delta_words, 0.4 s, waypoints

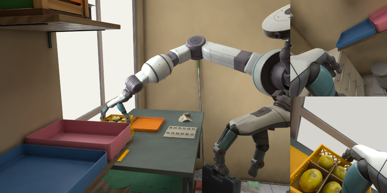R -185 450 1542, 0 100 0, -97 -1 26, 119, tips 20 -24 146, 30 139 147, 6 138 150. L 220 301 613, -20 98 -4, 96 21 18, 59, tips 21 -18 154, 34 -97 155, 9 -98 155. Base. Camera 574, 0 19 98, 100 2 0

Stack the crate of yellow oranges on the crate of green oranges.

R left 2 down 3 away 2 tipaway 0t498515504i500486504m500486502 L right 0 open 1t500500500i500499500 B500500500
